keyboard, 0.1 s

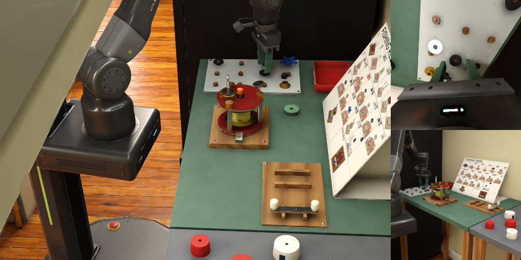R 174 1002 1744, -1 100 0, -29 0 96, 48. Base. Camera 1041, -2 58 81, 100 4 0

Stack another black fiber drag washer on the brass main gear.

> f3
